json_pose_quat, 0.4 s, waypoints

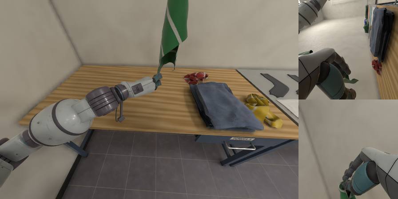R 718 -68 1478, 19 87 -45, 90 2 43, 0, tips 21 47 153, 32 63 155, 5 58 153. L 656 40 1031, 92 -14 -36, -2 91 -41, 46, tips 21 -25 154, 30 -91 154, 6 -91 155. Base. Head 5 45. Camera 236 7 1327, 70 6 -71, 9 -100 0
{"right": {"position": [0.718, -0.068, 1.478], "rotation": [0.218, -0.511, -0.681, -0.477], "gripper": 0.000, "thumb": [0.021, 0.047, 0.153], "index": [0.032, 0.063, 0.155], "middle": [0.005, 0.058, 0.153]}, "left": {"position": [0.656, 0.040, 1.031], "rotation": [0.539, -0.125, 0.815, -0.170], "gripper": 0.046, "thumb": [0.021, -0.025, 0.154], "index": [0.030, -0.091, 0.154], "middle": [0.006, -0.091, 0.155]}, "base": [0.000, 0.000, 0.000], "head": [0.087, 0.785]}

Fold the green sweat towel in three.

{"right": {"position": [0.718, -0.068, 1.485], "gripper": 0.001, "thumb": [0.025, 0.078, 0.140], "index": [0.029, 0.044, 0.145], "middle": [0.007, 0.051, 0.149]}, "left": {"position": [0.657, 0.031, 1.037], "rotation": [0.609, -0.051, 0.781, -0.130], "thumb": [0.021, -0.024, 0.153], "middle": [0.006, -0.090, 0.155]}}
